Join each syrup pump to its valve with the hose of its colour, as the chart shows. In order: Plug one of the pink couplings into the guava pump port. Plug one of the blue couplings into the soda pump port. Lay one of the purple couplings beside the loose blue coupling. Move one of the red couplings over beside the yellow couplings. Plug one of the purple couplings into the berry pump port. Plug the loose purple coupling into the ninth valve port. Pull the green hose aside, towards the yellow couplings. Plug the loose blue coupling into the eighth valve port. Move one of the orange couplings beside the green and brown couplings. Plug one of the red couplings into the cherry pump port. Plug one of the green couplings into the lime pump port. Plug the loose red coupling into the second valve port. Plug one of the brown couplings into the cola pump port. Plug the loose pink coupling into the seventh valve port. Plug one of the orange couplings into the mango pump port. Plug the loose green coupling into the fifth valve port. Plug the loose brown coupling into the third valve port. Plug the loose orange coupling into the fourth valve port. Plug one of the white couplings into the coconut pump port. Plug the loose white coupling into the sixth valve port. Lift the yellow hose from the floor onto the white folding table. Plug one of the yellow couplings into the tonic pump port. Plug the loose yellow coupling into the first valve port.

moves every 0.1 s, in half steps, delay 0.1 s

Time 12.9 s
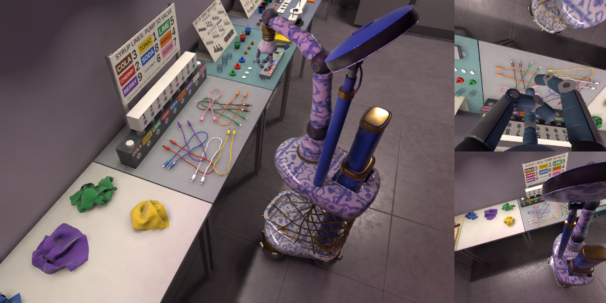C548 R548743609500600500436500423026t500528599i515508646m485508646e599700548

B519500522
Rt500500501 B527501532
Rt500501502 B534501540
Rt500501502 B539502546
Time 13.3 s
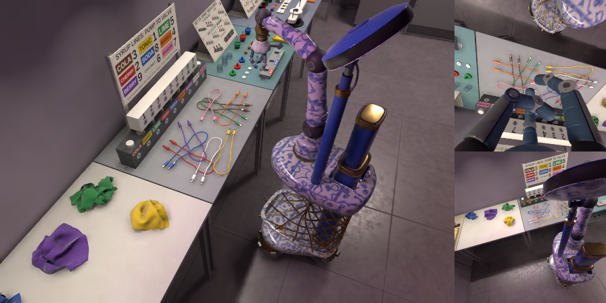C548 R535743609499600500442500419026t500528600i515508646m485508646e589700553

B542502550
B542502550
B539501546
B534501540
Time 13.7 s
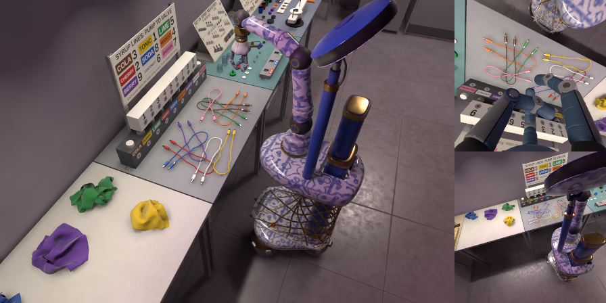C548 R513743607500600500452500412026t500529602i515508646m485508646e575700557

B528501533
B519501523
B510500511
hold
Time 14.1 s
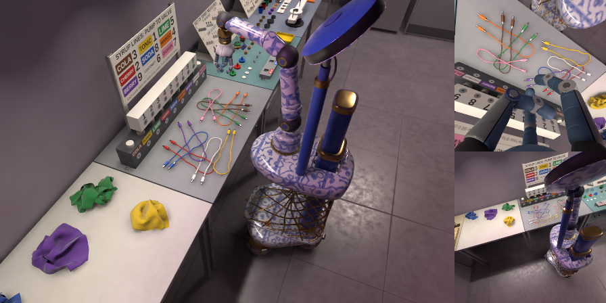C548 R497744603500600500461500408026t500529602i515508646m485508646e563700560

hold
hold
R497506500501508499500
R496514504504518498500
